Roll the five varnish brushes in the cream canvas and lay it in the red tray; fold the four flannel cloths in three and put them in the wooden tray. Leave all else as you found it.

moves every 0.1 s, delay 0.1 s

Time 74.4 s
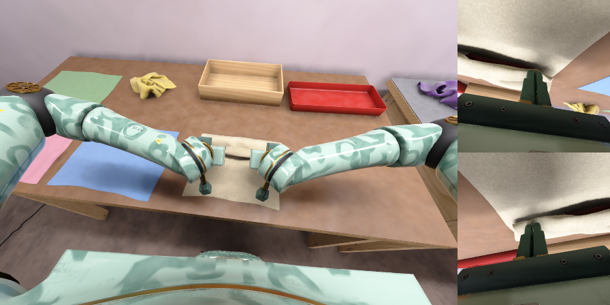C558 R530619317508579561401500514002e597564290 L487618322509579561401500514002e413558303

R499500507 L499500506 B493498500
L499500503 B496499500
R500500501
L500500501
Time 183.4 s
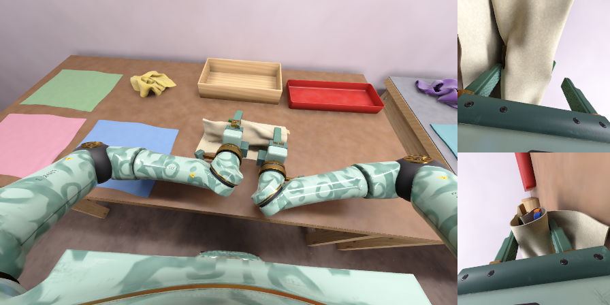C558 R538611331523517596496598483048e595582280 L510609337522538590509407537104e425587293

R500499500500500500497 L500504499484500504500
L500504499483500503500
R500500499500500500497 L500504499485500503500
R500500499 L500502500491500502500
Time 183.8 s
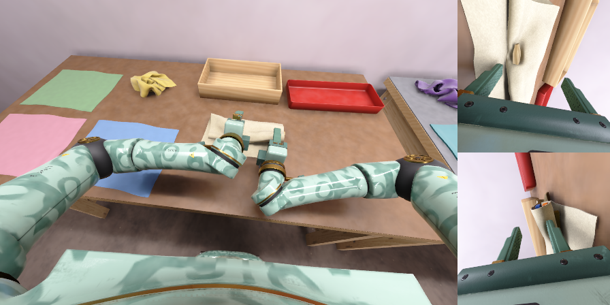C558 R538611331523517596496598483042e595582281 L510610336519558579514419557104e427584295

R500500499500500500497
hold
R500499499500500500497
hold
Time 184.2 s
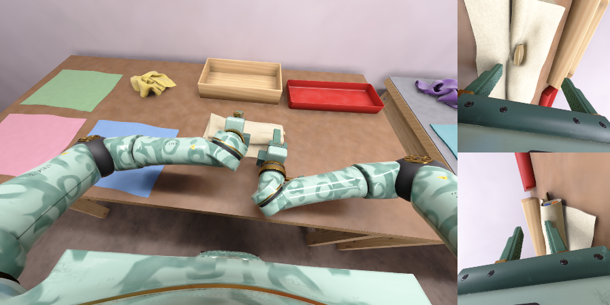C558 R538611331523517596496598483036e595582280 L510611336519561577514420559104e427584295

R500500500500500500497
hold
R500499500500500500497
hold
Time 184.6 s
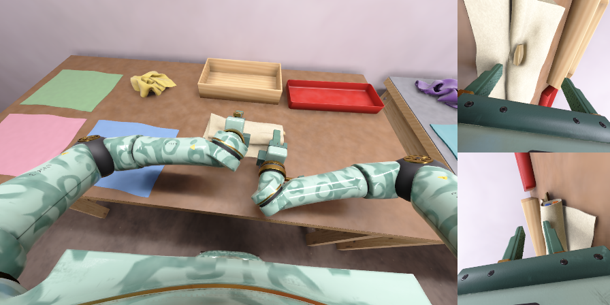C558 R538611331523517596496598483030e595582280 L510611336519560577514420559104e427584295

R500499499500500500497
hold
R500500500500500500497
R500500500
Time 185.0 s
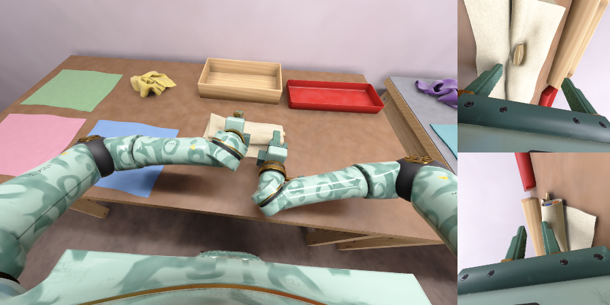C558 R538611331523518596496598483024e595582280 L510611336519560577514420559104e427584295

R500500500500500500497
hold
R500499499500500500497
hold
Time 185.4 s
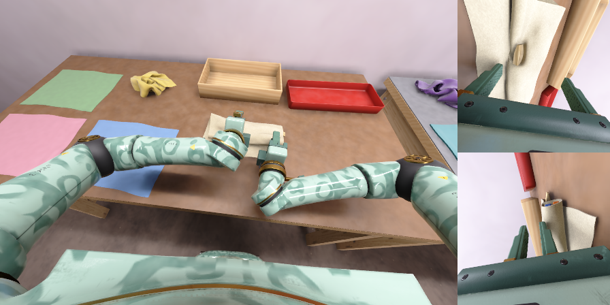C558 R538611331523518596496598483018e595582280 L510611336519560577514420559104e427584295

R500499499500500500497
hold
R500500500500500500497
hold
